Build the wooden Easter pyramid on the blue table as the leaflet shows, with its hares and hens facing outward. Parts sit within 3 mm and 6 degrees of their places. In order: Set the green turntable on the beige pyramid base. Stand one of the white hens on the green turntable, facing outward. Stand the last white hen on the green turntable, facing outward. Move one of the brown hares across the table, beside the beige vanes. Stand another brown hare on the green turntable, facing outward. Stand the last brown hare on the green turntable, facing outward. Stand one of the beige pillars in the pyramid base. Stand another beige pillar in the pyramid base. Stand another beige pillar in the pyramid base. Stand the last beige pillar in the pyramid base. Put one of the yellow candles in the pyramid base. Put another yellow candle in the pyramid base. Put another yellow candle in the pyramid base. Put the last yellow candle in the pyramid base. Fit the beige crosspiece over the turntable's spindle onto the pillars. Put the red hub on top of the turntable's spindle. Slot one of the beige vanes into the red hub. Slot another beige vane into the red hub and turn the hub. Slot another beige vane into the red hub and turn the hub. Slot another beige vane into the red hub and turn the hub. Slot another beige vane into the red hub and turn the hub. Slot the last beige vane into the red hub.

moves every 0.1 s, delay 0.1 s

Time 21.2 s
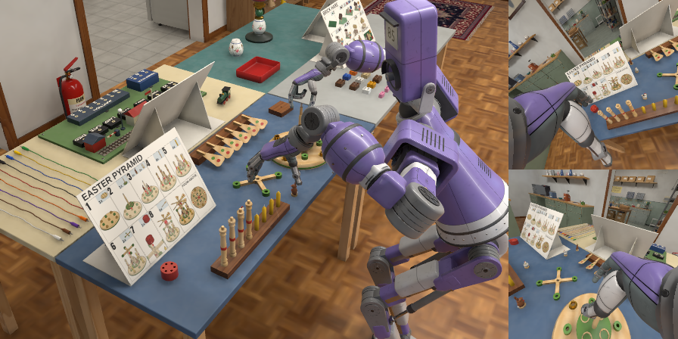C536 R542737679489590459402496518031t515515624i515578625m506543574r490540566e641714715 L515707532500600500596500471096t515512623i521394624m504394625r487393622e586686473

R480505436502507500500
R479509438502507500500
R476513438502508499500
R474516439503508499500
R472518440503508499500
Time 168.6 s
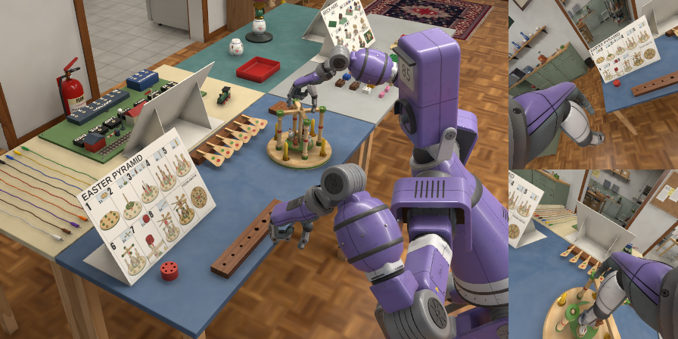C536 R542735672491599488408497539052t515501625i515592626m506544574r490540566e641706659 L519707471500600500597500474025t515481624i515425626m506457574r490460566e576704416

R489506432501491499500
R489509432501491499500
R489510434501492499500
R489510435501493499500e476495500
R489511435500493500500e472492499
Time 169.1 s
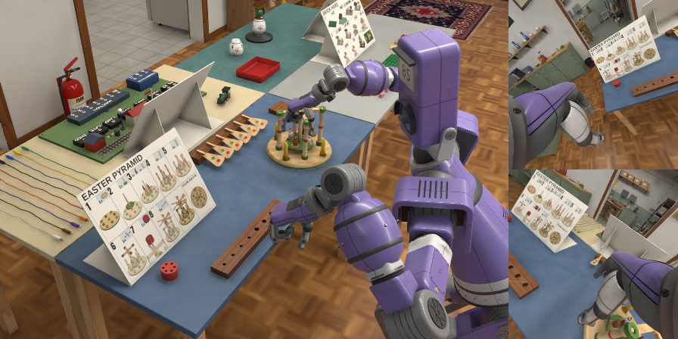C536 R536739638495599490403497524052t515501625i515592626m506544574r490540566e635704659 L519707471500600500597500474025t515481624i515425626m506457574r490460566e576704416

R489512434500493500500
R489513434501493500500
R488513435501493499500
R488513434501493500500e448495488
R489513434501493500500e446494483
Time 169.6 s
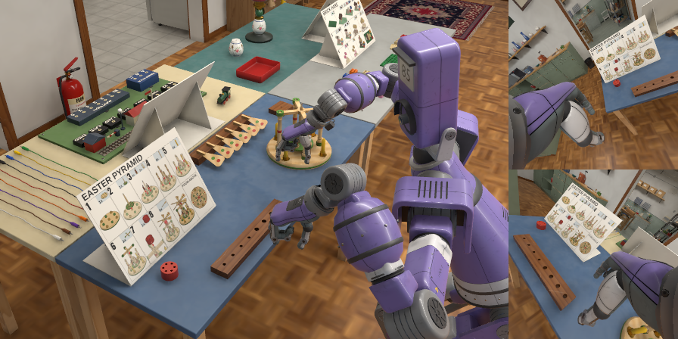C536 R530746604497600492401498512052t515501625i515592626m506544574r490540566e616701657 L519707471500600500597500474025t515481624i515425626m506457574r490460566e576704416

R489514434501493500500e443496477
R489515436501494500500e443498472
R489515435501494500500
R489514436501493500500
R489515434501492500500e450506457
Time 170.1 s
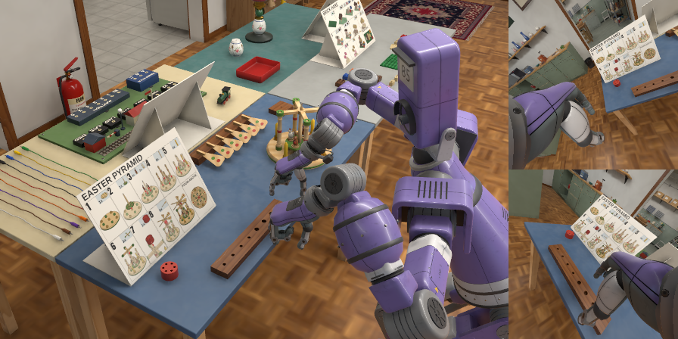C536 R525753571498600494400498501052t515501625i515592626m506544574r490540566e586699644 L519707471500600500597500474025t515481624i515425626m506457574r490460566e575704416

R489516434501492500500e454507453
R489516434501492501500e458508447
R489516435501492501500e464509446
R488516436501492501500e470509445
R488517436501490500500e475510444
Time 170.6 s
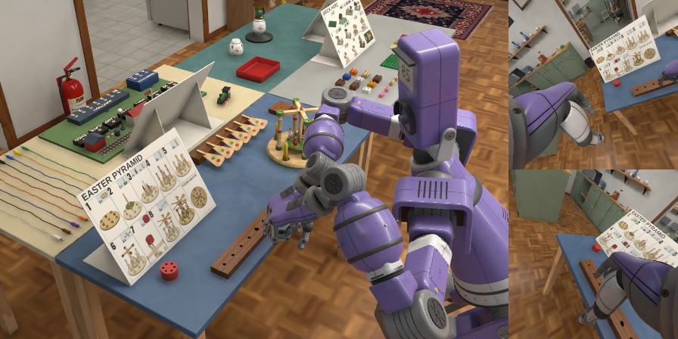C536 R519761537498600496401498486052t515501625i515592626m506544574r490540566e563703619 L519707471500600500597500474025t515481624i515425626m506457574r490460566e575704416

R489516441502489501500e482510450
R491515448502489501500e487517454
R493511459501489501500e493523467
R494508472501490501500e497523479
R496505487e499515490
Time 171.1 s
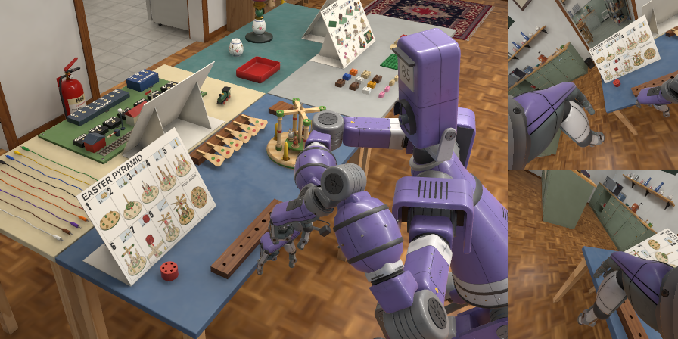C536 R515768510499600499405499468052t515501625i515592626m506544574r490540566e554710594 L519707471500600500597500474025t515481624i515425626m506457574r490460566e576704416

R498502496500498501500
hold
R500500501
hold
B505503497
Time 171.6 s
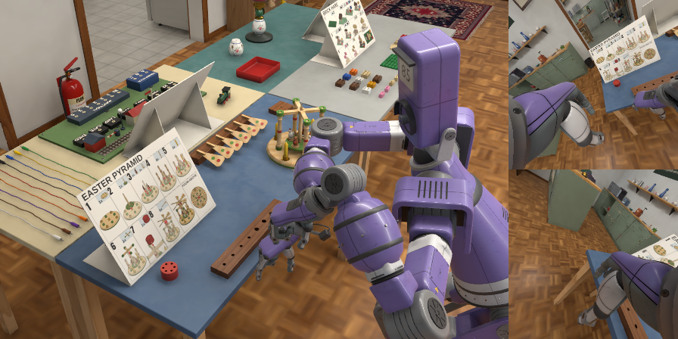C536 R514769508498600499406498465052t515501625i515592626m506544574r490540566e554714591 L519707471500600500597500474025t515481624i515425626m506457574r490460566e575704416

B513508492
B524515486
B534522481
B542527476
B549530473
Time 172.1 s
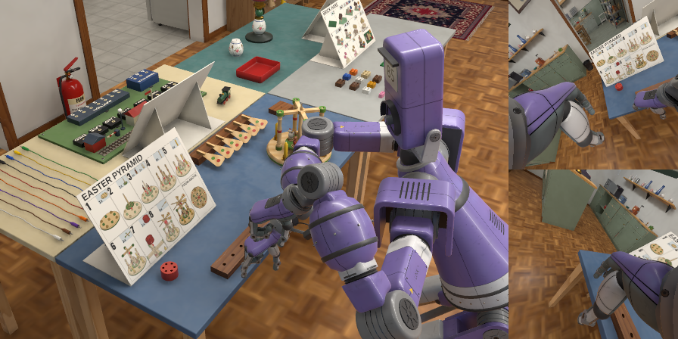C536 R502769510498600499405498469052t515501625i515592626m506544574r490540566e547714592 L505706473500600500595500470025t515481624i515425626m506457574r490460566e562705415

B553533470
B557535468
B558536467
B557535468
B553532470
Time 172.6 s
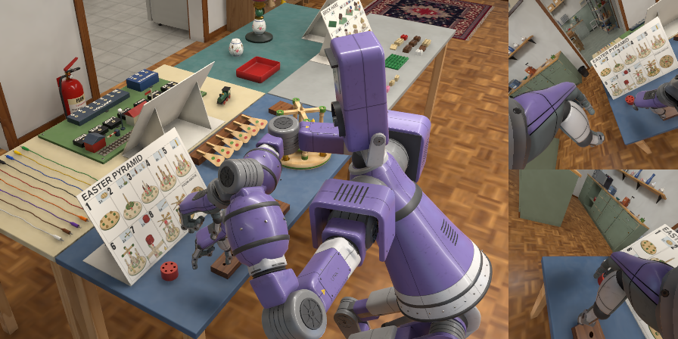C536 R468769518498600500402498480052t515501625i515592626m506544574r490540566e523714594 L467707481500600500591500460025t515481624i515425626m506457574r490460566e519704417

B549530472
B543527475
B535522479
B526517484
B517511490
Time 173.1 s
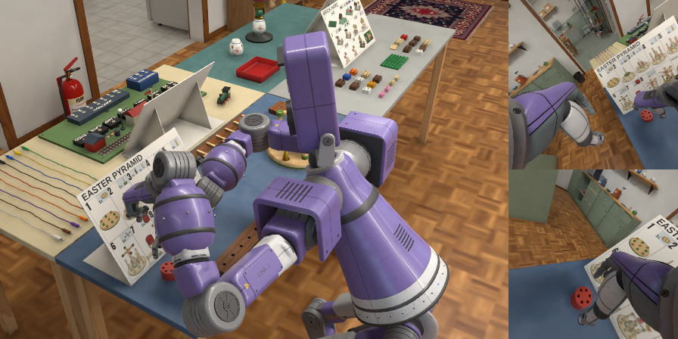C536 R442769527498600500401498489052t515501625i515592626m506544574r490540566e502714598 L438707490500600500587500452025t515481624i515425626m506457574r490460566e482704422

hold
hold
hold
hold
hold
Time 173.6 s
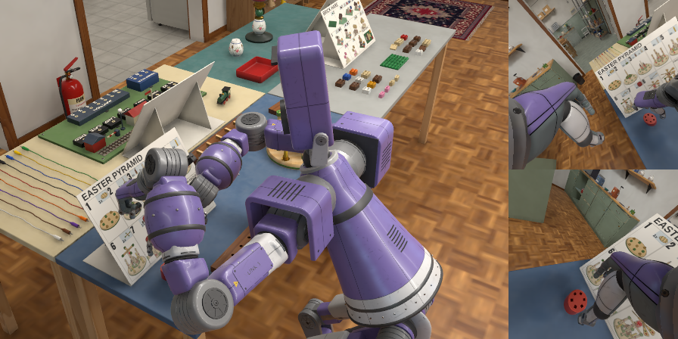C536 R439769528498600500401498490052t515501625i515592626m506544574r490540566e499714599 L435707491500600500587500451025t515481624i515425626m506457574r490460566e475704423

hold
hold
R501500500499501500500
R501502503496505500500e503512505
R501504506492510499500e506524508
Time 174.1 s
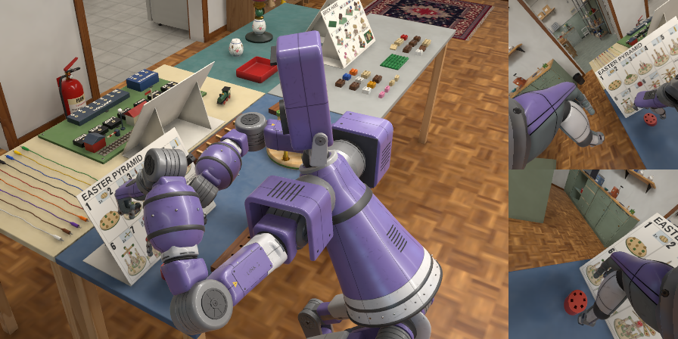C536 R439769528498600499400498491052t515501625i515592626m506544574r490540566e499714599 L435707491500600500587500451025t515481624i515425626m506457574r490460566e475704423

R502506508488514500500
R502506508487516500500
R502507504490513501500
R501507501494508501500
R501505499497504500500
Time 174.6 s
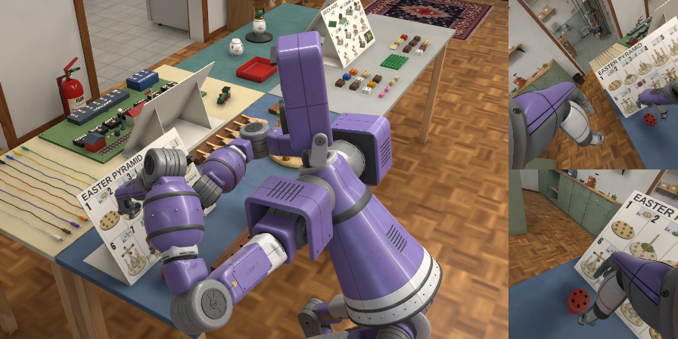C536 R440772531495598481401498514052t515501625i515592626m506544574r490540566e502725603 L435707491500600500587500451025t515481624i515425626m506457574r490460566e475705423

R500502500
hold
hold
R499511498t500502500
R498521496500499500500t500504500i500497500
R498527495
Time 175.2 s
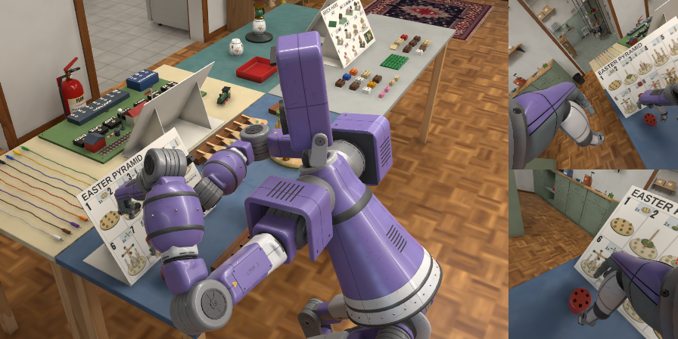C536 R440774530495598480401498516051t515502625i515592626m506544574r490540566e503727603 L435707491500600500587500451025t515481624i515425626m506457574r490460566e475705423

R499524495t500504500e501511494
R499518496t500504500i500497500e500507495
R499512497
R500506499t500503500i500497500
Rt500503500i500497500
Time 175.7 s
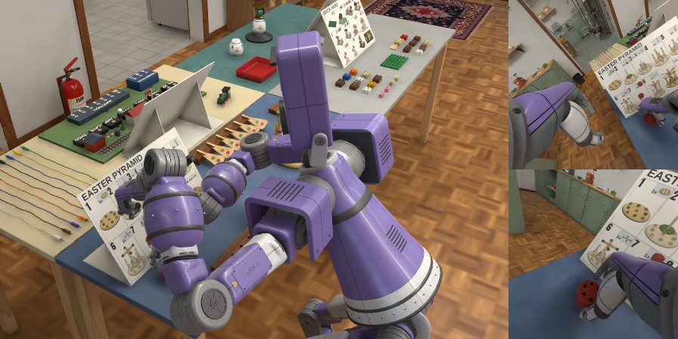C536 R439785528495598480401499515043t515507625i515587626m506544574r490540566e503733600 L435707491500600500587500451025t515481624i515425626m506457574r490460566e475705423

Rt500503500
Rt500503500i500497500
Rt500503500i500497500
Rt500503500i500497500
Rt500503500i500496500
Rt500503500i500496500
Rt501504500i500495500
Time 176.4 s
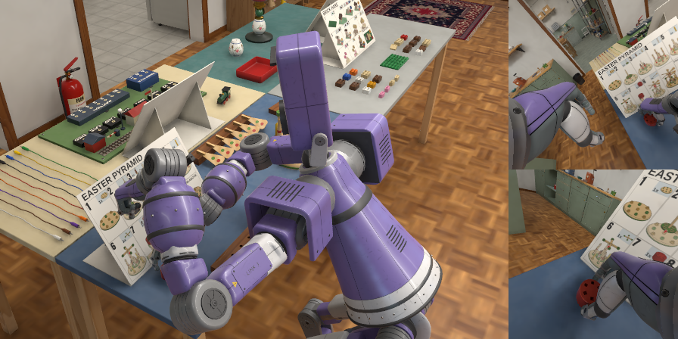C536 R439786528495598480401498515034t515513625i515581626m506544574r490540566e503733600 L435707491500600500587500451025t515481624i515425626m506457574r490460566e475705423

Ri500495500
Rt500499500i500497500
Rt500504499i500495499
Rt500511498i501490498m500500497r500500498
Rt501516497i502486497r500500497
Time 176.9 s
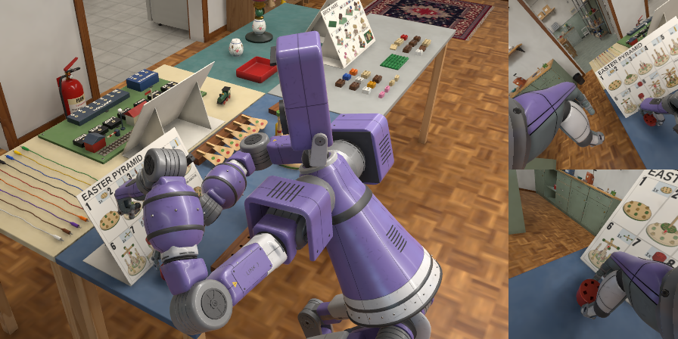C536 R439786528495598480401498515030t515515625i515576626m506544574r490540566e503733600 L435707491500600500587500451025t515481624i515425626m506457574r490460566e475705423

Rt501515498m500500497r500500497
R500498501t501515498i501485497m500500497r500500497
R501490503m500500497r500500497
R504482510500501500500m500500497r500500497
R511476524500502500500
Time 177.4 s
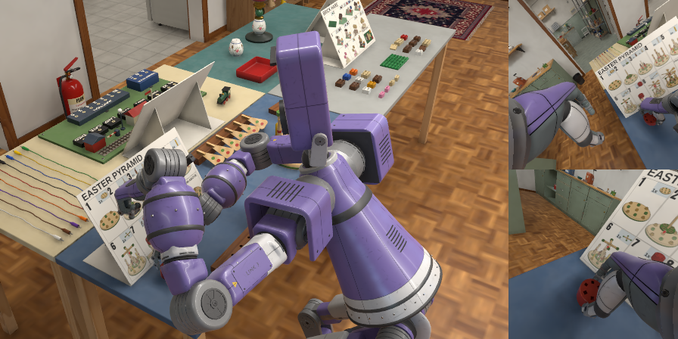C536 R439784528495598480401498515028t515516624i515575625m506544569r490540561e503732601 L435707491500600500587500451025t515481624i515425626m506457574r490460566e475705423

R518475538500503500500m500500497r500501497e516484536
R523474549e524481544
R526474553500502500500m500500497e532482547
R528475554m500501497r499501499e537484545
R529476555500501499500e542484543
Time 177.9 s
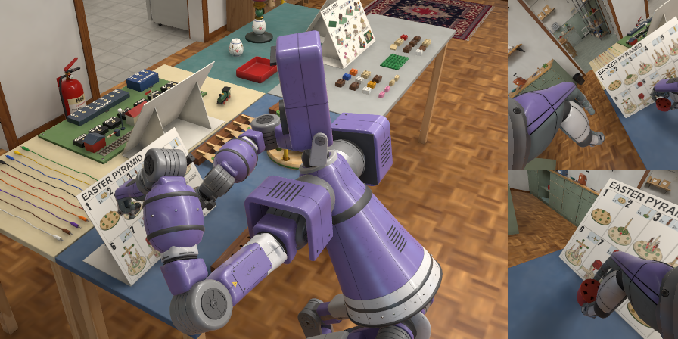C536 R448771548494598480402498519028t515516624i515575625m506544565r490541557e513725619 L435707491500600500587500451025t515481624i515425626m506457574r490460566e475705423

R530477557500501499500e549482543
R531478556r500501499e553482537
R532478556501501500500e558482534
R532479554501502499500e561484529
R532480553500502499500e561485521
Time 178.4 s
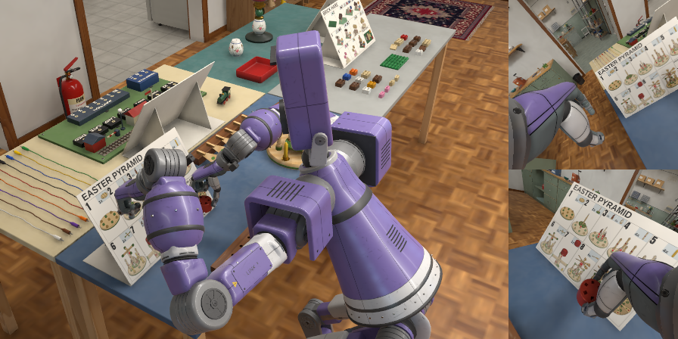C536 R464759576493598480402497521029t515516624i515575625m506545563r489543556e539716640 L435707491500600500587500451025t515481624i515425626m506457574r490460566e475705423

R532480555e566486516
R533481554e567488510
R534480554500501500500e567489504
R534482553e562492498
R534482554500501499500e560493494
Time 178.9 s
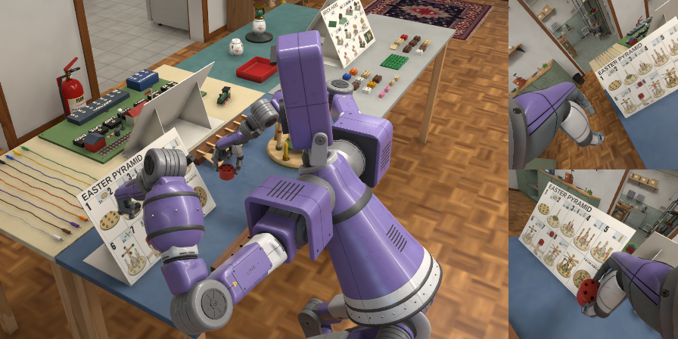C536 R481749604493598480403497523029t515516624i515575625m506545563r490543556e572710647 L435707491500600500587500451025t515481624i515425626m506457574r490460566e475705423

R535482554500501499500
R536482554
R536483553500501500500
R536483552500502500500
R537484552
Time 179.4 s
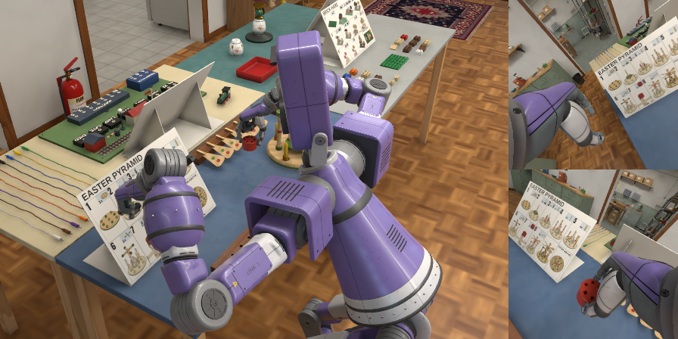C536 R499740631492598480403498525029t515516624i515575625m506545563r490543556e600707642 L435707491500600500587500451025t515481624i515425626m506457574r490460566e475705423

R538484553
R538486551500501499500
R539486552
R539487551501502499500
R540487551
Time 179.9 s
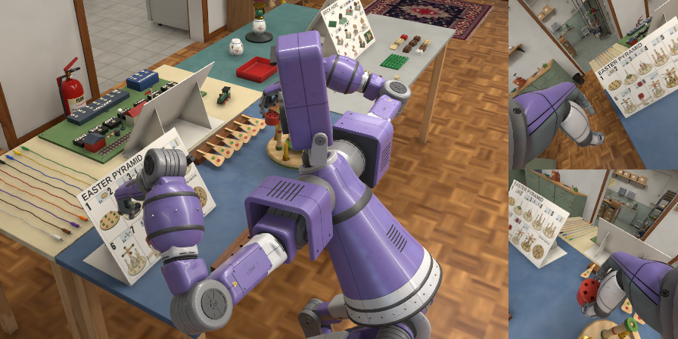C536 R518732658492598480404498527029t515516624i515575625m506545563r490543556e612706636 L435707491500600500587500451025t515481624i515425626m506457574r490460566e475705423

R541489551500502500500
R540492548500502500500
R537495544t500515498
R529500534501502499500
R518506521
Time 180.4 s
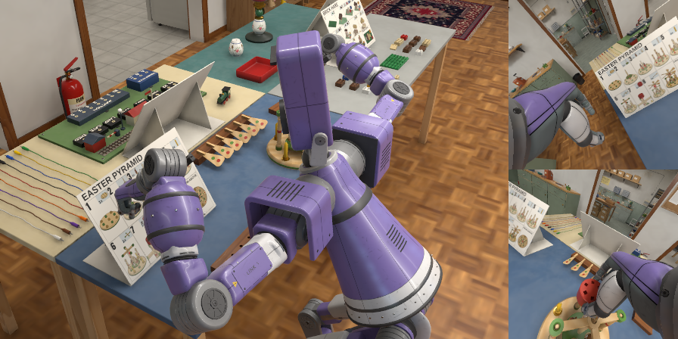C536 R539727683491598480405497530029t515516624i515575625m506545563r490543556e612706636 L435707491500600500587500451025t515481624i515425626m506457574r490460566e475705423

R509510510501502499500e501503500
R503507503e502503500
Re501502500
hold
hold
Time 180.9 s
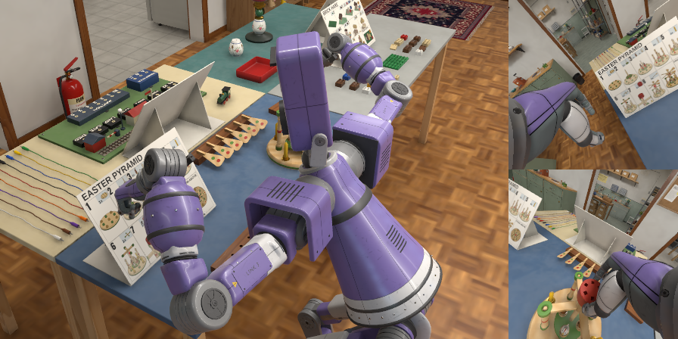C536 R544730689491598481406498533029t514516624i515575625m506545563r490543556e612706636 L435707491500600500587500451025t515481624i515425626m506457574r490460566e475705423

R500501500
R500503499498501499500
R501505499497502499500
R500506500
R501506500
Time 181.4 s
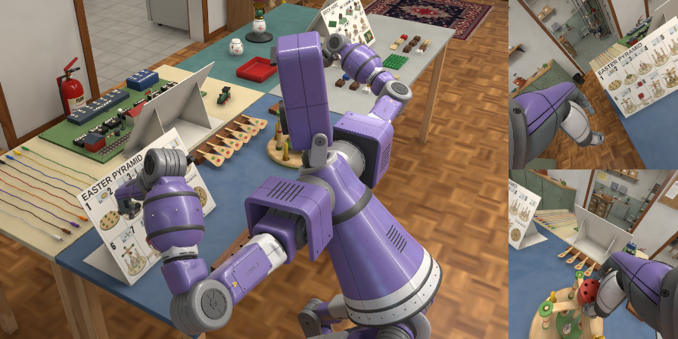C536 R544731689492598479406499534029t514516624i515575625m506545563r490543556e612707636 L435707491500600500587500451025t515481624i515425626m506457574r490460566e475705423

R500506500
R500506500
R500506500
R500506500
R500506500
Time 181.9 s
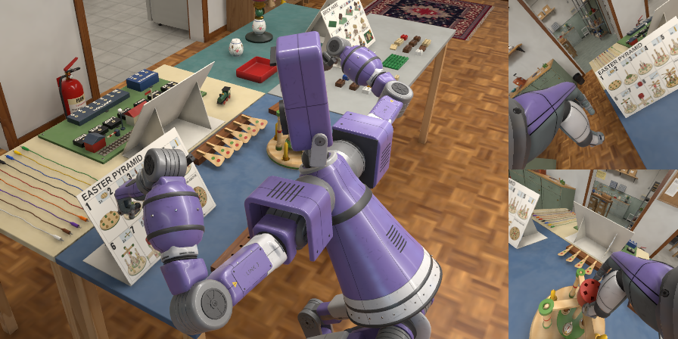C536 R544734689492597479406500534029t514516624i515575625m506545563r490543556e613707635 L435707491500600500587500451025t515481624i515425626m506457574r490460566e475705423

R500505500
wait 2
R500501500t501514498i501487498
R500502500t501506499i501494499
Rt500499500i500501500
Rt500499500
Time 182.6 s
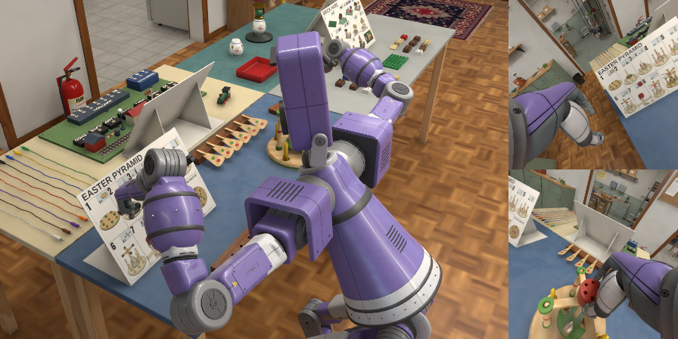C536 R544736689492597479406499534030t514516624i515576625m506545563r490543556e613707635 L435707491500600500587500451025t515481624i515425626m506457574r490460566e475705423

R500501500t500498500i500501500
R500499500t500498500i500502500
R501491501t500496500i500504500
R501484503500502500500t500493500i500508500m500499505r500498504
R498481505500507500500t501494500i500507500m500499506r500499505
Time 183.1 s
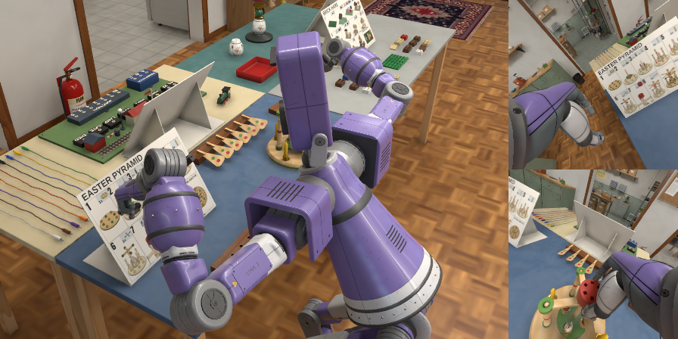C536 R544734689492597479406500535036t514512624i515580625m506545563r490543556e613707635 L435707491500600500587500451025t515481624i515425626m506457574r490460566e475705423

R493484505501513500500m500500506r500499505
R483486505502518499500m500500506r500499506
R475488506502522499500m500500505
R468491507502524499500r500499504
R467493508503524499500m500500502
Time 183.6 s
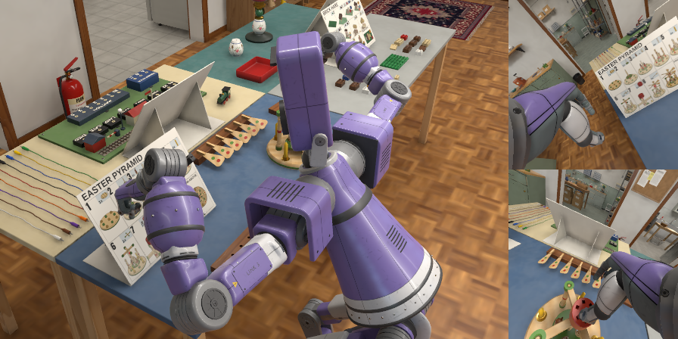C536 R537727692488598484420500560043t515507624i515586625m506544573r490540565e611706636 L435707491500600500587500451025t515481624i515425626m506457574r490460566e475705423

R471495506502520500500
R480497504502515500500
R490499502501509500500
hold
hold
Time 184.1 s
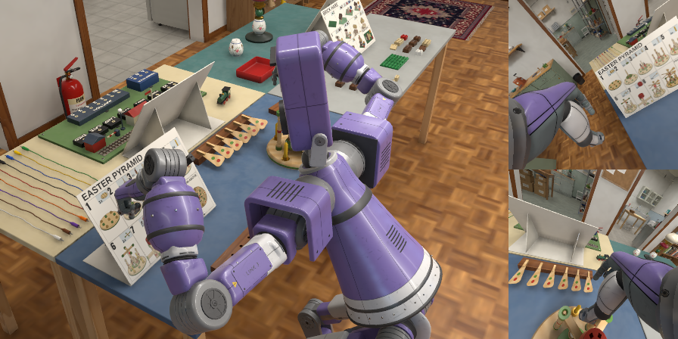C536 R526725695485598491439498580043t515507624i515586625m506544574r490540566e604706640 L435707491500600500587500451025t515481624i515425626m506457574r490460566e475705423

R500500500
R500499500 L500499500
R500494500e499496500 L500494500e501495500
R500485500e499490500 L501486500e501486499
R500477500e498485501 L501478499e502478499
R500476500e497484501 L500476499e503475498
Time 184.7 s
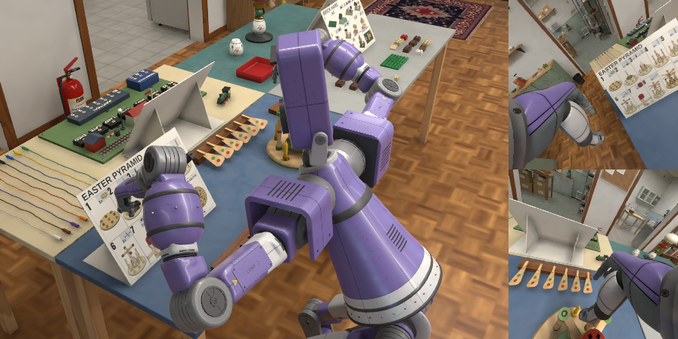C536 R526722695485598491439498579043t515507624i515586625m506544574r490540566e604705640 L435704491500600500587500450025t515481624i515425626m506457574r490460566e475702423

R500480500e497486501 L499479500e503476498
R500485500e498488501 L499484501e503479497
Re500491499 Le502489498
Re500498500 Le500496498
hold
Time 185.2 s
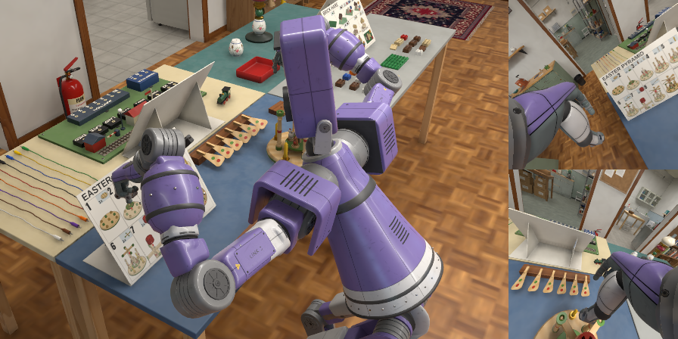C536 R526713695485598490439498579043t515507624i515586625m506544574r490540566e603698640 L435695491500600500587500451025t515481624i515425626m506457574r490460566e477691423

R500501500e495509502
Re496507502 Le499500499
hold
hold
hold
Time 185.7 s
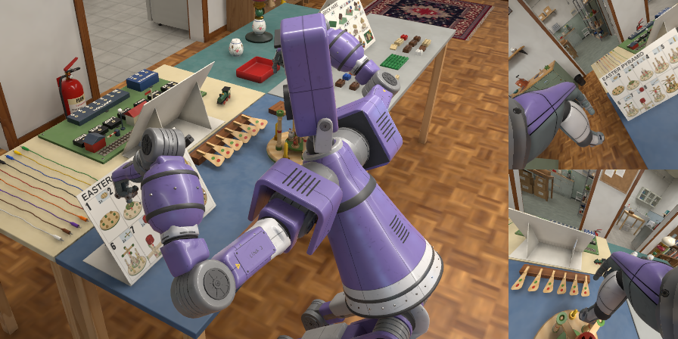C536 R526713695485598491439498579043t515507624i515586625m506544574r490540566e602700641 L435694491500600500587500451025t515481624i515425626m506457574r490460566e477691423

B507500495
B521500486
B537500476
B550500468
B558499463
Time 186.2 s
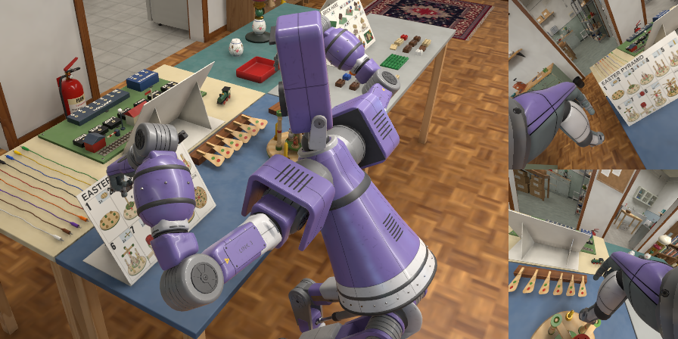C536 R527713699484598492442498581043t515507624i515586625m506544574r490540566e600700643 L428695499500600500585500448025t515481624i515425626m506457574r490460566e467691430

B560499461
B555499465
B546500471
B532500479
B516500489
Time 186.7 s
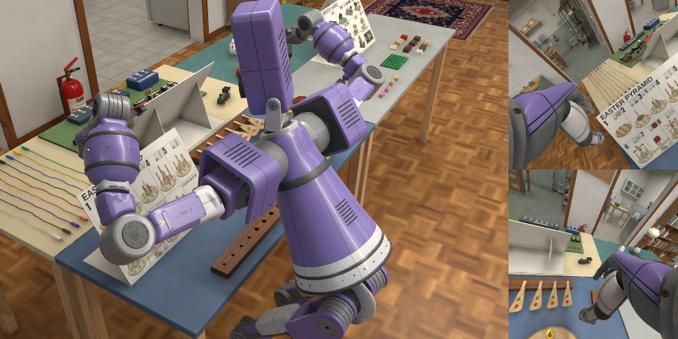C536 R525714719484598493453499588043t515507624i515586625m506544574r490540566e592700653 L403695533500600500578499437025t515481624i515425626m506457574r490460566e434691458

hold
hold
hold
hold
hold
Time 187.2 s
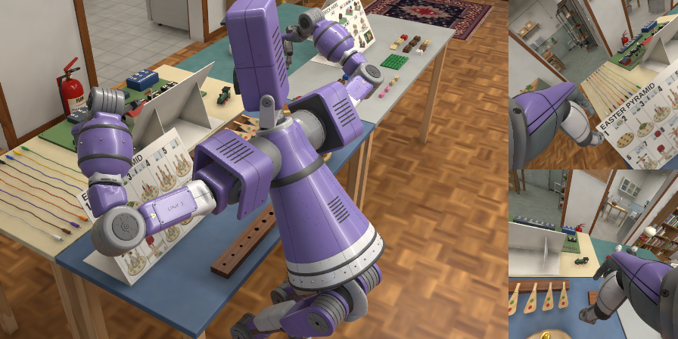C536 R526713721483598494454498589043t515507624i515586625m506544574r490540566e591700655 L401695537500600500577500436025t515481624i515425626m506457574r490460566e429691462

hold
hold
R496504499501509499500t500505500i500495500
R491509499501519499500t500510500i500489500
R483515496501526498500t500512500i500488500
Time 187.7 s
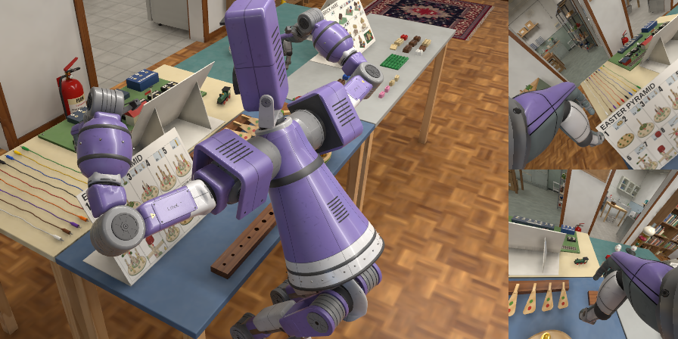C536 R526714722484599494458498591042t515508624i515585625m506544574r490540566e591700655 L400695538500600500577500436025t515481624i515425626m506457574r490460566e429691463

R476517493501528497500t500510500i500495500
R466518493501530497500t500502500i500496500
R458518496501531497500t500502500
R453520503501530497500t500499500
R451525511501528497500t501506499i501493499m500500498r500500499
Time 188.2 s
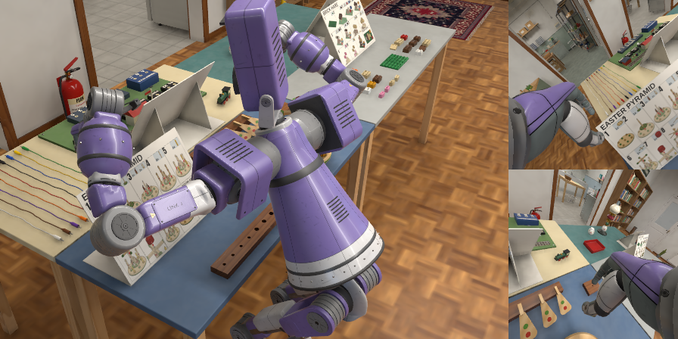C536 R512722720487599503507497600025t515519624i515573625m506544574r490540566e576709661 L400695538500600500577500436025t515481624i515425626m506457574r490460566e429691463

R458534521501523497500t500501500i500499500m500499500r501500500
R468545527500519497500t500505499i500495499m500500499r500500499
R481555530500515498500t499499500i499503500m500500501r500500501e461512498
R489561529501512499500e471513496
R495561524501508499500t500498501i500503501
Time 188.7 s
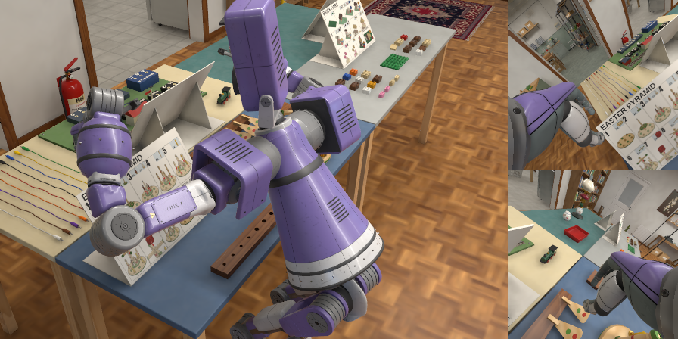C536 R494741730494600507544496590018t515523624i515569625m506543573r490540566e546717665 L400695538500600500577500436025t515481624i515425626m506457574r490460566e429691463

R498557516500505499500
R499546510500503500500
R500535506501502500500
R500518503501501500500
R501508501
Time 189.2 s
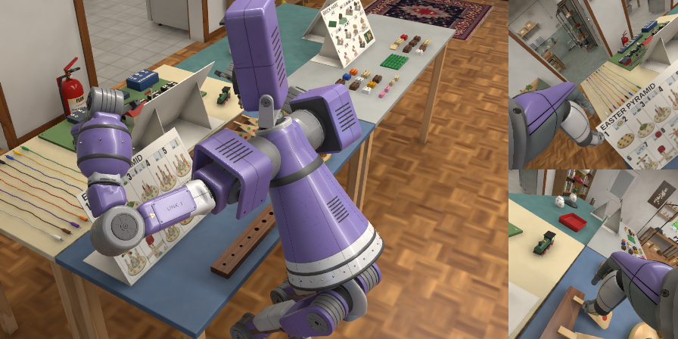C536 R492766738495600508553495585022t515521625i515572626m506543574r490540567e538724662 L400695538500600500577500436025t515481624i515425626m506457574r490460566e429691463

hold
hold
hold
Re502492504
Re504486506
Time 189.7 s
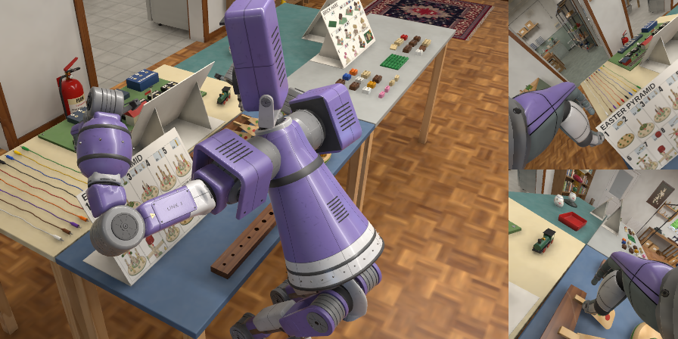C536 R492768738496600509553495585022t515521625i515572626m506543574r490540567e537725662 L400695538500600500577500436025t515481624i515425626m506457574r490460566e429691463

R500499500e505483506
Re504483506
Re504483505
Re502483505
Re501483504
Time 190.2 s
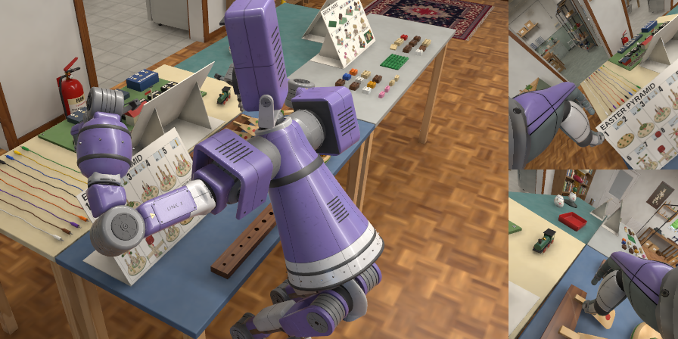C536 R492768738496600509553495585022t515521625i515572626m506543574r490540567e539717664 L400695538500600500577500436025t515481624i515425626m506457574r490460566e429691463

Re501483503
Re499483503
Re499483502
Re497483502
Re497483501
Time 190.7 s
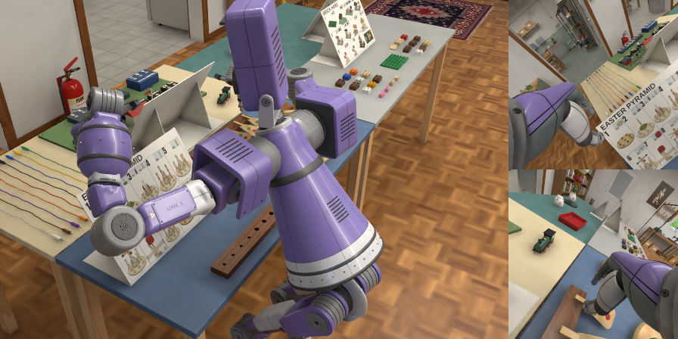C536 R492768738496600509553495585022t515521625i515572626m506543574r490540567e539708666 L400695538500600500577500436025t515481624i515425626m506457574r490460566e429691463

Re495484501
Re496486500
hold
R500500500
hold
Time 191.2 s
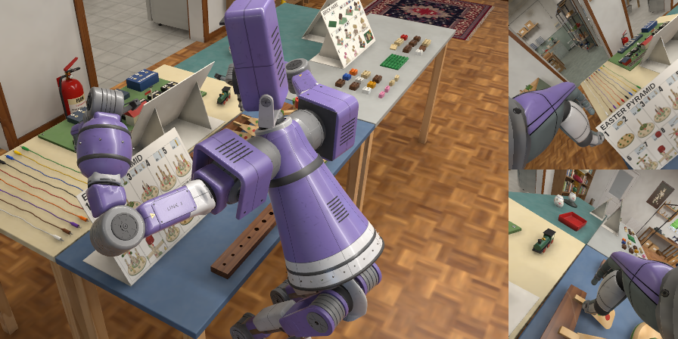C536 R492768738496600509553495585022t515521625i515572626m506543574r490540567e538701666 L400695538500600500577500436025t515481624i515425626m506457574r490460566e429691463

hold
R500501500t500502500i500499500
R500510501t500506500i500494500
R499521502t500506500
R499527503t500505500i500494500e488512497
R499525503500500499500t500505500i500494500
R499518502t500505500i500494500
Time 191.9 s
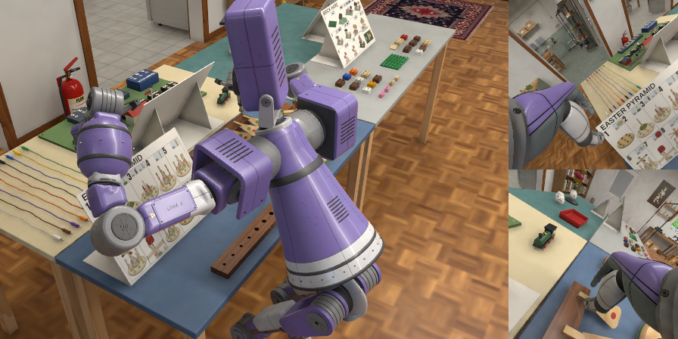C536 R492775739496600508553495585013t515527625i515567626m506543574r490540567e535705666 L400695538500600500577500436025t515481624i515425626m506457574r490460566e429691463

R499511500t500505500i500493500
R500505500t500505500i501493500
Rt500505500i501493500
Rt500505500i501493500
Rt500503499i501496499r500500499
